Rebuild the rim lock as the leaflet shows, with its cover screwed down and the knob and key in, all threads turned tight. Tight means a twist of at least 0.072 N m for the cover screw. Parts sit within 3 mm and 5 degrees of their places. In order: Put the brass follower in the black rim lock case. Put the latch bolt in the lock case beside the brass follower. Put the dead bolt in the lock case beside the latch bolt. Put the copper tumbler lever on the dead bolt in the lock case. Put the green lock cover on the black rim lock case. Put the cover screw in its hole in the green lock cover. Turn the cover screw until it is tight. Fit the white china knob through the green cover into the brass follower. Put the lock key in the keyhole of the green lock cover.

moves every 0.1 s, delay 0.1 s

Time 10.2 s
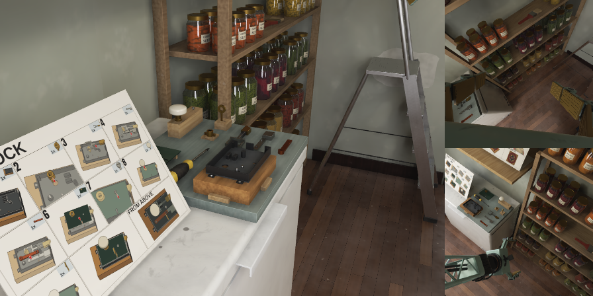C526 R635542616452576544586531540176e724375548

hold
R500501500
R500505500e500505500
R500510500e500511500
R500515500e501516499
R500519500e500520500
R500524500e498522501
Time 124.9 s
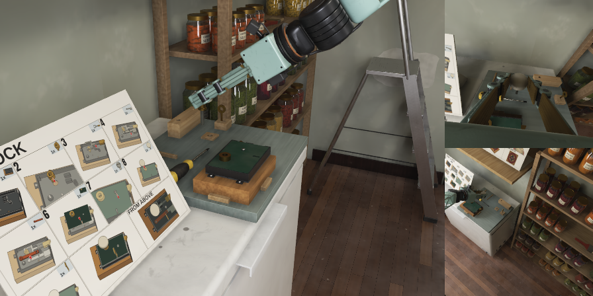C526 R494588505426557534542500591050e655477493

R523506453
R520508460
R516510468
R510512480
R504510491
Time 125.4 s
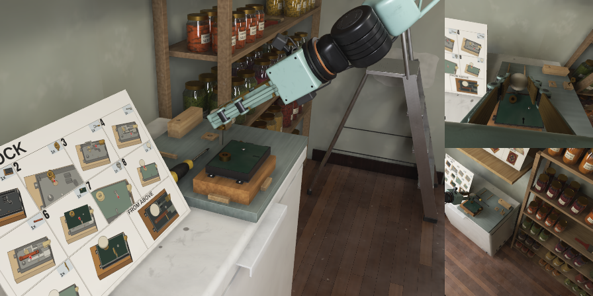C526 R505592482426558534542500591050e660475480

R501507498
R500502500499500500500
hold
hold
R501500500
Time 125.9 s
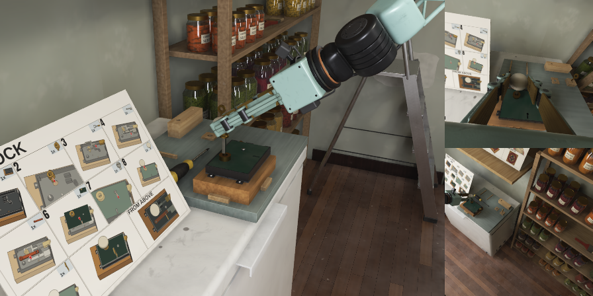C526 R506595480426558534542500591050e659476479

hold
R501501500500499500500
R501503500
R501504500
R501505500
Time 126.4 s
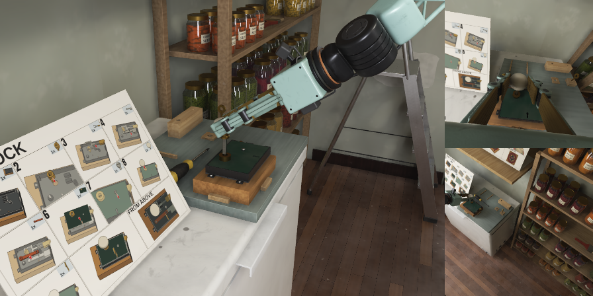C526 R506595480426558533541500591050e659476479

R500505500
R500505500
R500505500
R500505500
R500506500
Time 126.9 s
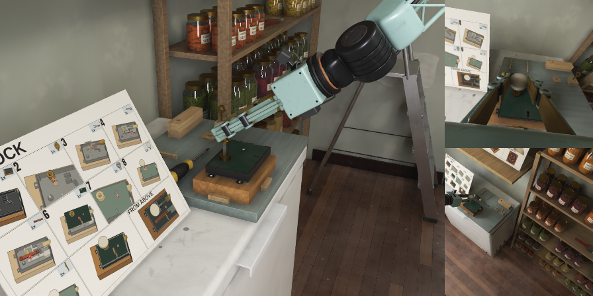C526 R506598480426558533541500591050e658477479

R500506500
R500505500
R500505500
R500505500
R500505500
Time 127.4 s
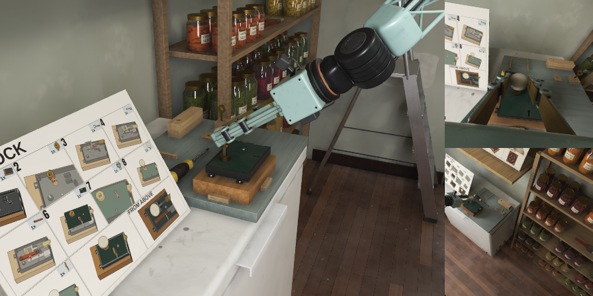C526 R506601480426558533541500591050e657478479

R501505500
R501505500
R500505500
R500505500
R500504500
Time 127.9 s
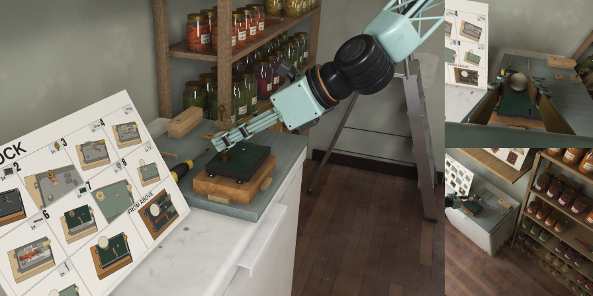C526 R506604480426558533541500591050e656480478

R500505500
R500505500
hold
hold
hold
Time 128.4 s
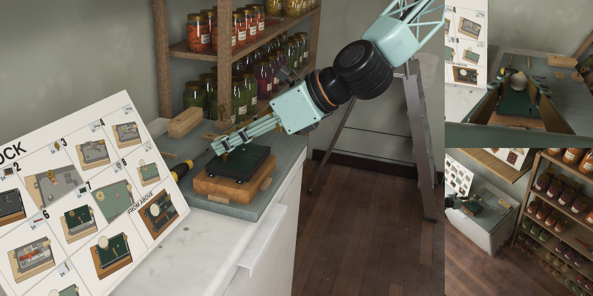C526 R506606480426558533541500591050e655481478

R500501500500500499514
hold
R500501500500500500500
hold
hold
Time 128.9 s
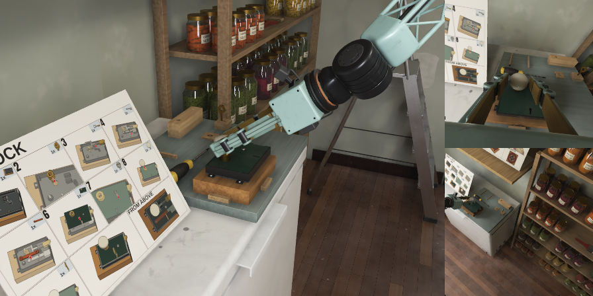C526 R506607480426559533541500591064e655481478

hold
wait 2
R503495499
R505490498
R504483498
R502480499
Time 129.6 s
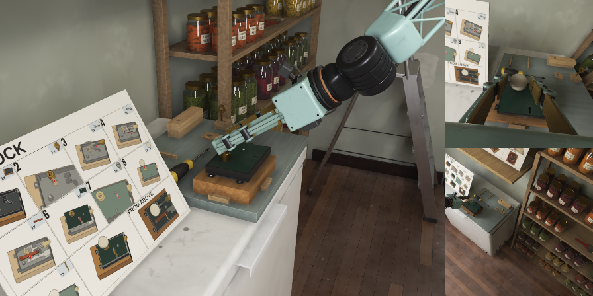C526 R507604479426558533541500591064e656480478

R502480502
R503483505500500499497
R504489517
R505493530500500499489
R505498544499500499500
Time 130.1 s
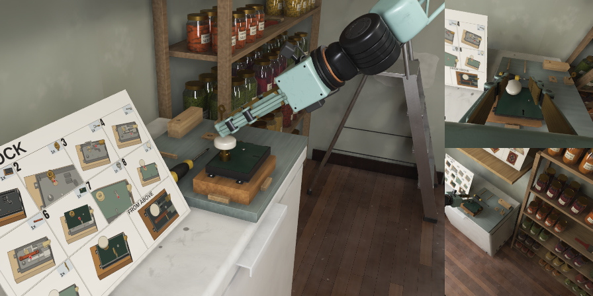C526 R509595484427559533541499591058e661474481

R503500552499500499494
R504501556499500498500
R503504556499500498495
R502506557
R501506557500501498494
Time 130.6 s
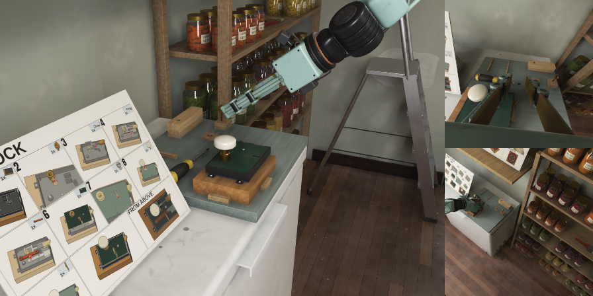C526 R511596512428561532541500591041e662469496

R502507557499501498500
R501508556499500498495
R501509556
R500510554500500499500
R499512548500501499500
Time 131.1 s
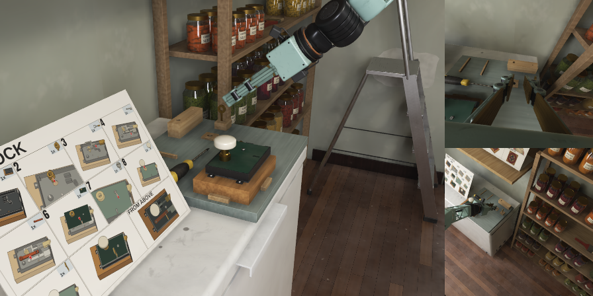C526 R512600542430564531541500591030e661469514

R498513540500501499500
R497512527500501499500
R497509515
R499504506
hold
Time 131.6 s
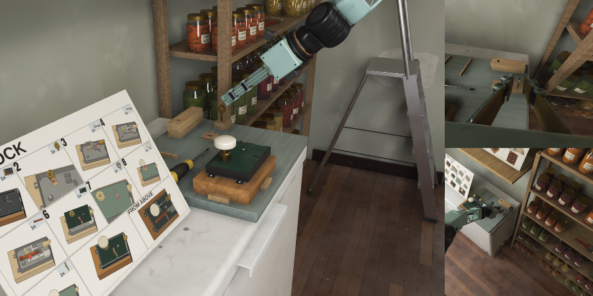C526 R510606558431565531541500591030e657472525

R500499499500500500500
hold
R500500500
R500501500
R498503501
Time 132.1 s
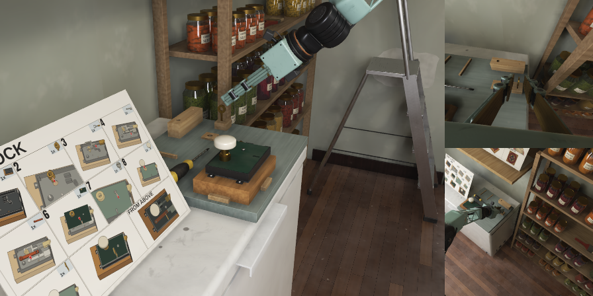C526 R510606558431565531541500591030e657473525

R496507502500500500494
R492513505
R489518506500501500491
R488518506
R490514504
